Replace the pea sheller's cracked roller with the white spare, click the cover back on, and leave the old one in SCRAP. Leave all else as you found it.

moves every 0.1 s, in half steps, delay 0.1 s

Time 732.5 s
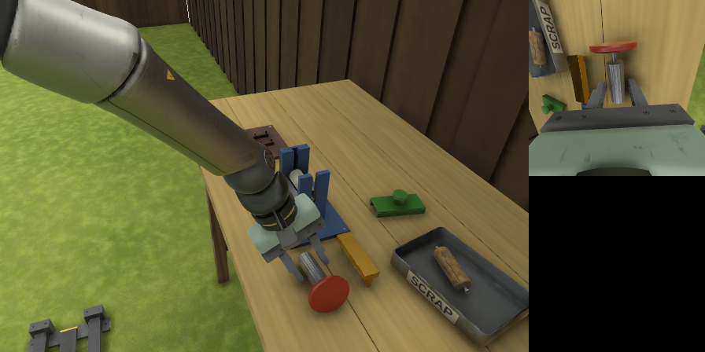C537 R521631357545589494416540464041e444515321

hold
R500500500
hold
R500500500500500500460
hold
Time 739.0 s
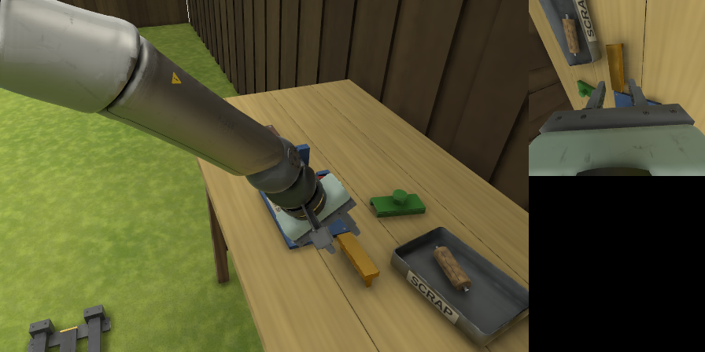C537 R535621365554582519422557473042e445515315

hold
R500500500
hold
R503506501500500500504
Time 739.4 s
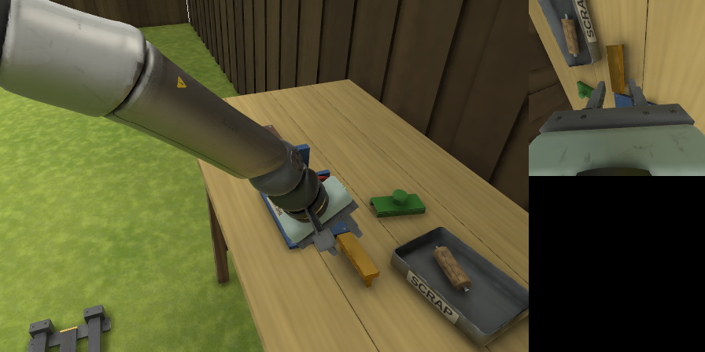C537 R535621365554582519422557473042e445515315

R510516502
R518526505
R520530506
R517528508
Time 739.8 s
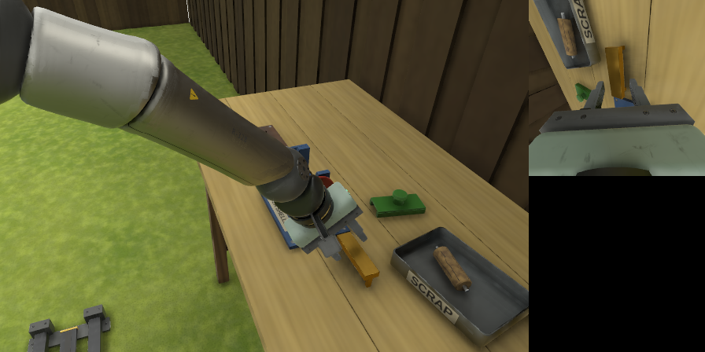C537 R538626366554582519422557473046e449520317

R514520507
R508514503
hold
hold
